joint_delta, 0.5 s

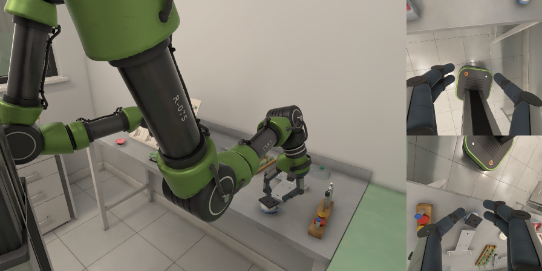R joints -18 16 84 -23 -89 -116, 546 -79 153, -18 19 -97, -65 72 26, 31, tips 0 -25 145, 12 24 147, -12 24 147. L joints 4 -28 123 45 -82 85, 345 149 151, 25 -7 -97, 8 -99 9, 69, tips 0 44 145, 12 -43 147, -12 -43 147. Torso joints 826. Base. Camera 8 -511 639, 49 77 -41, 85 -53 0

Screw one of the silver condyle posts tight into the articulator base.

R499505492500502501500t500500500i500500500m500500500 L503504496501496499501t500500500i500500499m500500499 B536523477
